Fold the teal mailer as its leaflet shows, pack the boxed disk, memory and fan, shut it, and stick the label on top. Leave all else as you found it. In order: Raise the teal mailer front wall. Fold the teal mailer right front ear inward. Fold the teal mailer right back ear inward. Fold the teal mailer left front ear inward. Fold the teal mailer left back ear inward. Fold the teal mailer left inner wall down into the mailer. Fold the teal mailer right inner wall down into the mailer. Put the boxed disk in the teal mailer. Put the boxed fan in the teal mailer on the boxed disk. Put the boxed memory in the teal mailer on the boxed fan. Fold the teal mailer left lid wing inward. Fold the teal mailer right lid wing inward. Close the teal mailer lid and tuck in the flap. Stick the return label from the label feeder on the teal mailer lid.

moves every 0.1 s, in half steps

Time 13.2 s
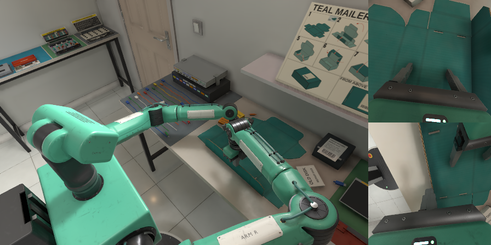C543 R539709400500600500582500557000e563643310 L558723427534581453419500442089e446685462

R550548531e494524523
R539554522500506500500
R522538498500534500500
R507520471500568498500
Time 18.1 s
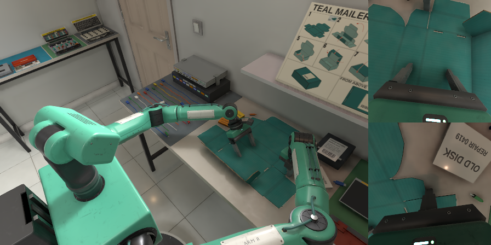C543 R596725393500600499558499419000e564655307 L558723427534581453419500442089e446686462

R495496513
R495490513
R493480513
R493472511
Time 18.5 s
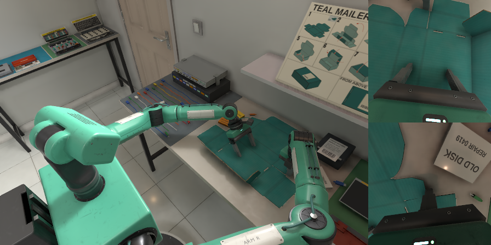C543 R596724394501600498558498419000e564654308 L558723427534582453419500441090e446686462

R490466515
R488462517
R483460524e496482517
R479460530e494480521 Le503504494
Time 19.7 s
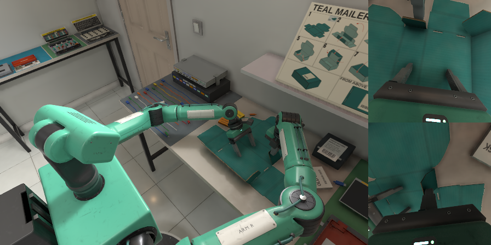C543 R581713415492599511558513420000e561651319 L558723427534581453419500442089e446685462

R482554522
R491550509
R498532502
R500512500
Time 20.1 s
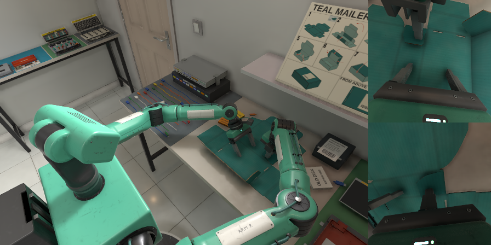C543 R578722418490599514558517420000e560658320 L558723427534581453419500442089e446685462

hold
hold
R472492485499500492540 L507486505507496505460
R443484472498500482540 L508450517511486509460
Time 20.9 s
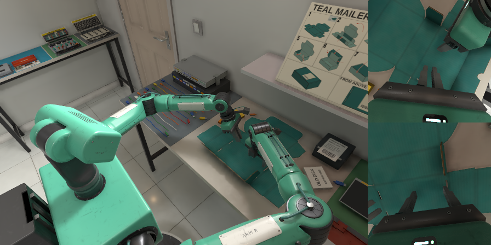C543 R563720412511598513560504420070e563649312 L545707434537590479452500412001e436673472

R475530497502502480500 L356464506504400518500e418484537
R490538497501500492500e497512510 L350474494502396516500e432488526
R500528496 L352486476498396514500
R502516496 L361496461497402512500
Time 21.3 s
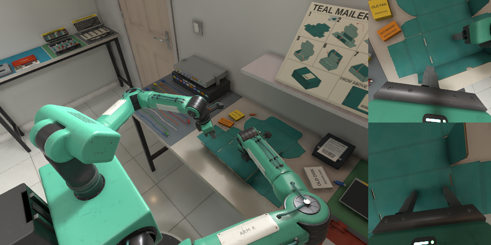C543 R560724411520597515559501419070e563650313 L515701433532594507523500403000e420670478

L395522459497424508500
L432546467500450502500
L474564487502476498500
L505572506504492496500e491532493
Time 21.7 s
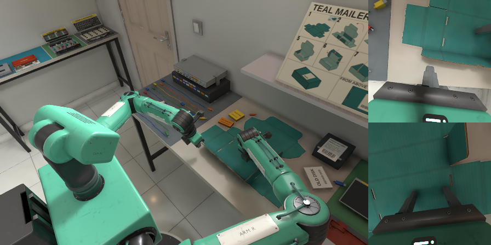C543 R560724411520597515559501419070e563650313 L500709428526595519559500419000e417675478

L531566525505500493500e493524495
L548556537505500493500
L555534544498500502500
L555514544490500515500
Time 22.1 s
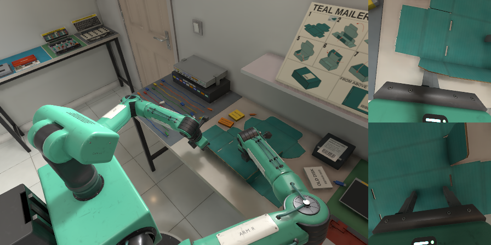C543 R560724411520597515559501419070e563650313 L507719433529593521559500420000e417679477

L562504535482500522500
L566498519477500525500
L566498495470502521500
L563498473464502516500
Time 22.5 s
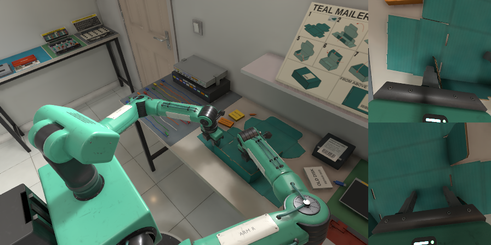C543 R560724411519597515559501419070e563650313 L520721439514599507559498419000e430679473

L550500456467502508500
L534500446475500497500e526514483
L512500442485500492500
L498498442491500493500
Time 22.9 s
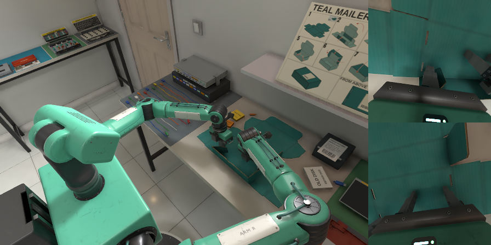C543 R560724411519597515559501419070e563650313 L529721428511598485558482421000e436681469

L495498456
L505498473
L528496503
L555494528
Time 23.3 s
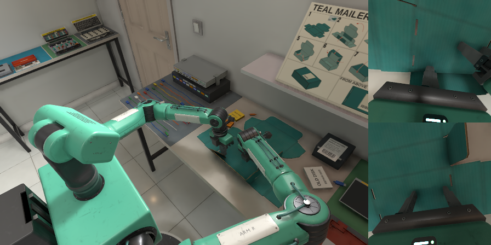C543 R560724411519597515559501419070e563650313 L530721423512598484558480421000e439682468

L565490559502500502500
L561488580506500503500
L547492599513500507500
L534500611517500510500
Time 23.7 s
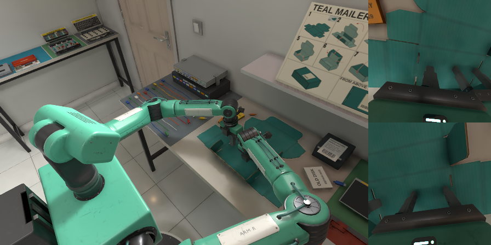C543 R560724411519597515559501419070e563650313 L543719438509599487558484420000e447678465

L525510616520500514500e537462486
L520518612520500514500
L507518596515500510500
L490516576
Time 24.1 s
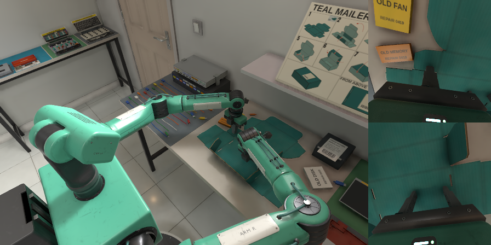C543 R560724411519597515559501419070e563650313 L547722460500600498559499419000e453672462

L477508561
L471506547
L472502537
L475500531
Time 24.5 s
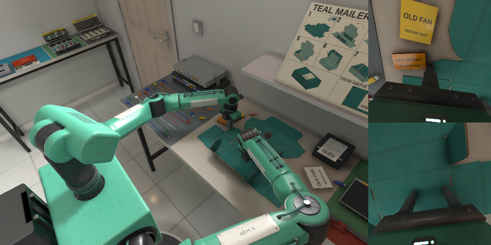C543 R560724411519597515559501419070e563650313 L542723470500600500559500419000e449672465

L484504520
L495512507
L505514489
L514510478
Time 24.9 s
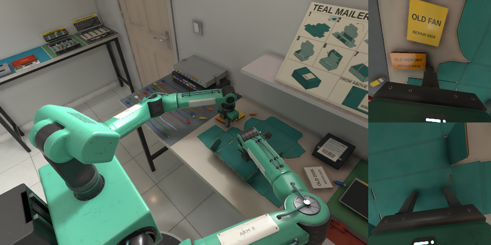C543 R560724411519597515559501419070e563650313 L541725473500600500559500419000e447673466

L515504476
L512504481
L509504487
hold
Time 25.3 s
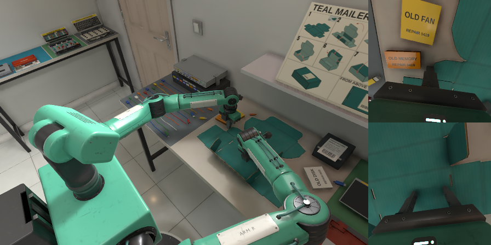C543 R560724411520597515559501419070e563650313 L542725470500600500559501420000e449673464

L507502489
hold
hold
L505498489
L503492488
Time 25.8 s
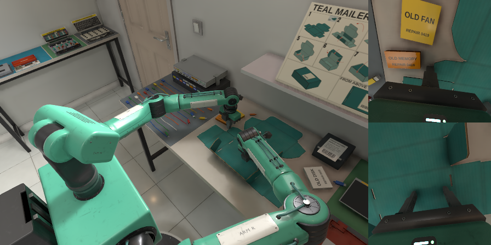C543 R560724411519597515559501419069e563650313 L542725470499600501559501420000e449673464

L503482488e502488502
L504472485498500498500
L508464483
L512462479
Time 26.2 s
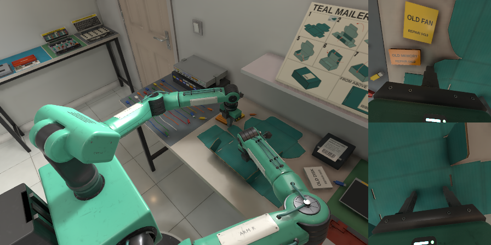C543 R560724411519597515559501419069e563650313 L543720470500600501560501420000e449670465

L515462474
L521462468
L526464461
L531468454
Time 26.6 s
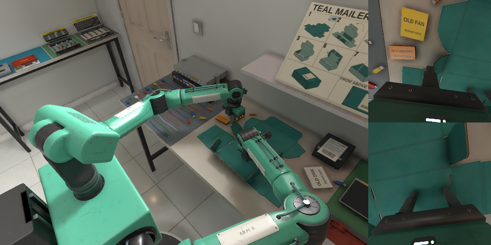C543 R560724411520597515559501419069e563650313 L546712465500600501560501420000e453667463

L537480448493500495500
L540492441489500491500
L542512441485500490500
R502516496 L542520445485500490500
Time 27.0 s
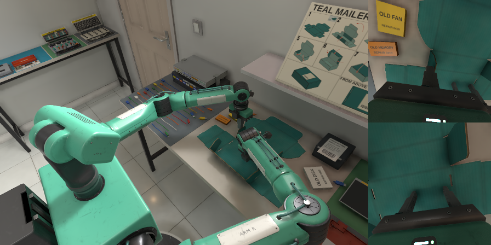C543 R560724411519597515559501419069e563650313 L555710453505600493560491420000e458667459

L535534452487500489500e518520480
L526546461489500491500
L515552476493500495500
L507550489
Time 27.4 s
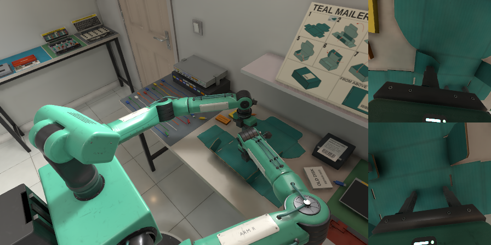C543 R560724411519597515559501419069e563650313 L560719446510599486559483421000e461672456

L504532502
L503508512502500498500
L500476534515498490500
L498454557530496485500
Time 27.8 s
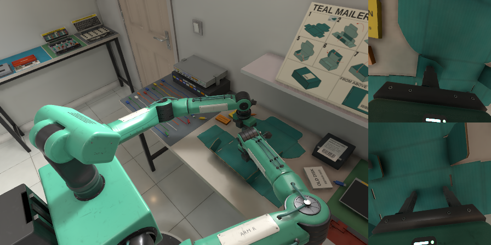C543 R560724411519597515559501419069e563650313 L560719451514599493559486421000e460673456

L506454576542498483500
L521470578544498483500
L522488550532498484500
L514496517517500488500
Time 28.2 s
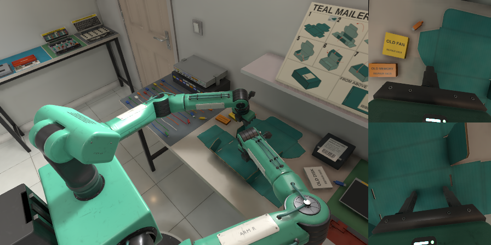C543 R560724411519597515559501419069e563650313 L564714463525595519560500420000e456669460

L497500494507500493500
L484494486
L474478481e482488516
L469464477
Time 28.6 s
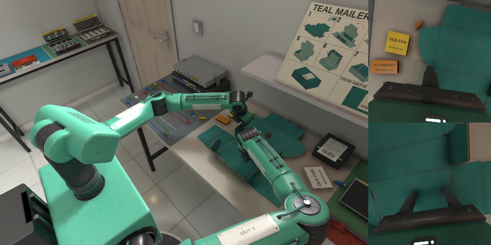C543 R560724411519597515559501419069e563650313 L561712461528594521560500420000e453668463

L460462468
L449468459
L440482452
L436500451
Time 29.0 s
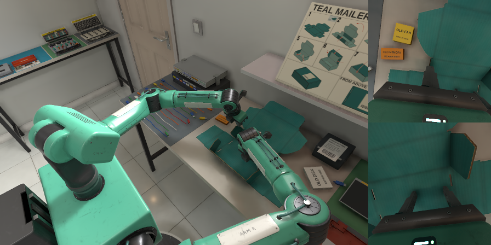C543 R559724411519597515560501420070e563650313 L550704453529593522560500420000e447666468

L438518452
L443532456
L447544460e471522511
R500510496 L456550467
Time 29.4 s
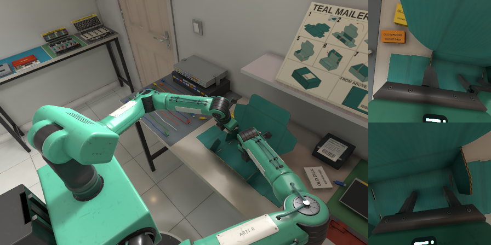C543 R559724411520597515560501420070e563650313 L539707445528594522560501420000e440669471

R490478485501500494500 L474538481
R477440472507500489500
R472410463510500485500e509442455 L500518500498500502500
R471408455512500483500 L500516502
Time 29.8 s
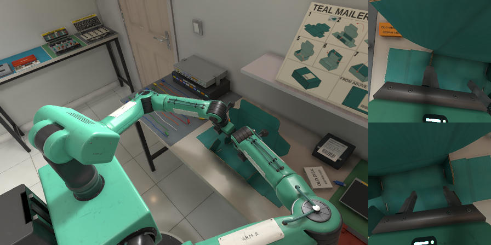C543 R556714406526595520560500420070e564643307 L536709443528594521560500420000e438670472

R474420443514500478500
R482438430517500476500
R497472422519500474500
R514508424517500476500
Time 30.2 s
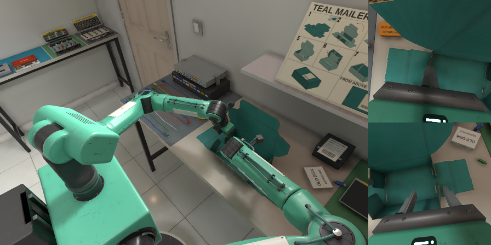C543 R552702390544584532560500420070e566636292 L536710443528594521559500420000e437670472

R525542457512500483500e509528451
R534562494e505532491
R536572520502500498500e504538514
R533570527e502540522
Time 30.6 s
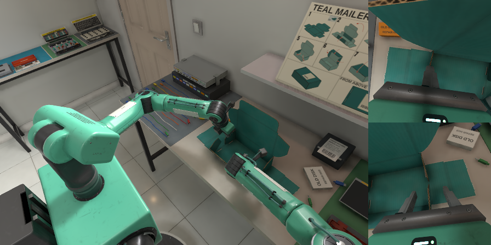C543 R560715389548580536559500420070e567642287 L537710443528594521559500420000e437670472

R525556523
R518538520
R519524522
R525512527
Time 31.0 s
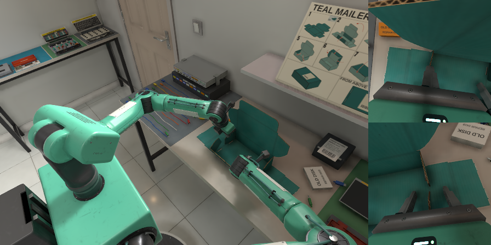C543 R564722394548580536560500420070e567648291 L537710443528594521560500420000e437670472

R529506529
R531508525
R520506516e498498516
Re499496508
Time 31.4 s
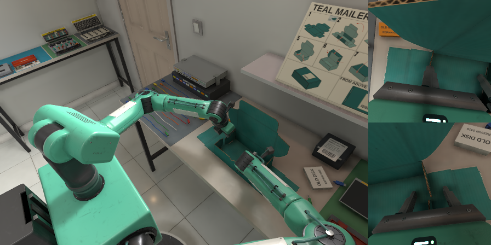C543 R569723399548580536560500420070e567648294 L537710443528594521559500420000e437670472

R500500502
hold
R500500500500500498460
R500500500500500498460
